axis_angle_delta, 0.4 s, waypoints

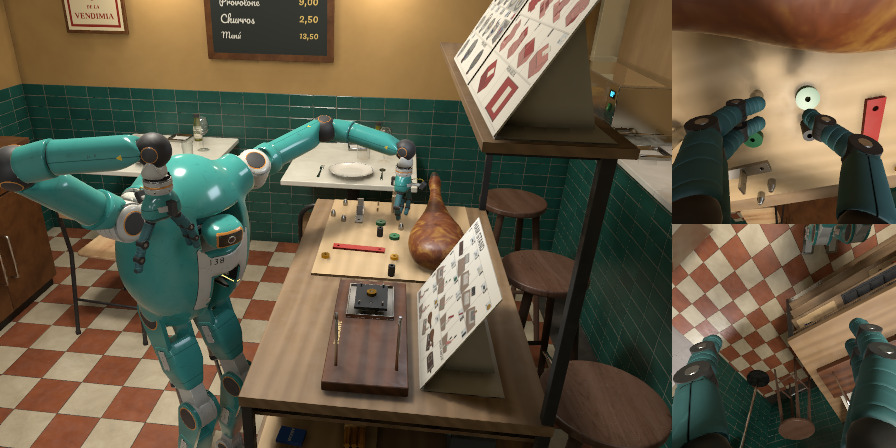R 301 -321 1194, 0 0 -100, 0 100 0, 126, tips 0 -75 146, 12 74 147, -12 74 147. L 382 625 975, 0 -1 -100, 18 -98 1, 38, tips 0 28 146, 12 -27 147, -12 -27 147. Base. Camera 1212 -988 1767, -51 75 -42, 82 57 1

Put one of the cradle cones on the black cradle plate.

right position: 0.1 0.0 0.0; rotation: -0.34 -0.92 -0.19 0.2
left position: -1.3 3.7 -0.8; rotation: 0.43 -0.04 0.90 0.6; thumb: 0.0 0.0 0.0; index: 0.0 0.0 0.0; middle: 0.0 -0.1 0.0
base: 0.0 0.0 0.0
